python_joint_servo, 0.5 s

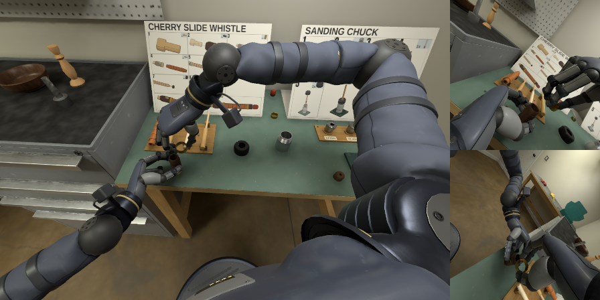R joints 96 50 -89 122 98 -53 -16, 430 -65 976, 14 2 -99, 8 100 3, 24, tips 15 27 124, 23 66 125, 7 66 125, -10 43 56, -22 42 51. L joints 39 45 -75 130 -13 -38 145, 434 -33 910, 12 -95 -28, -99 -12 0, 24, tips 16 -27 124, 24 -66 125, 6 -67 125, -10 -43 56, -22 -42 51. Torso joints 627. Base. Camera 118 -33 1332, 55 -28 -79, -45 -89 0
right.servo_j([1.671, 0.868, -1.548, 2.134, 1.712, -0.931, -0.274])
right.gripper.move(0.024)
right.move_thumb(0.015, 0.027, 0.124)
right.move_index(0.023, 0.066, 0.125)
right.move_middle(0.007, 0.066, 0.125)
right.move_ring(-0.010, 0.043, 0.056)
right.move_little(-0.022, 0.042, 0.051)
left.servo_j([0.684, 0.786, -1.303, 2.272, -0.229, -0.658, 2.533])
left.gripper.move(0.024)
left.move_thumb(0.016, -0.027, 0.124)
left.move_index(0.024, -0.066, 0.125)
left.move_middle(0.006, -0.067, 0.125)
left.move_ring(-0.010, -0.043, 0.056)
left.move_little(-0.022, -0.042, 0.051)
torso.move(0.627)
base.move(0.000, 0.000, 0.000)

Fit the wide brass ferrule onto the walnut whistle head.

right.servo_j([1.658, 0.788, -1.592, 2.124, 1.644, -0.877, -0.236])
right.gripper.move(0.009)
right.move_thumb(0.016, 0.037, 0.122)
right.move_index(0.023, 0.061, 0.124)
right.move_middle(0.007, 0.062, 0.123)
right.move_ring(-0.011, 0.043, 0.056)
right.move_little(-0.021, 0.041, 0.051)
left.servo_j([0.682, 0.788, -1.302, 2.272, -0.230, -0.654, 2.534])
left.gripper.move(0.009)
left.move_thumb(0.016, -0.036, 0.122)
left.move_index(0.024, -0.061, 0.124)
left.move_middle(0.006, -0.064, 0.125)
left.move_little(-0.021, -0.042, 0.051)
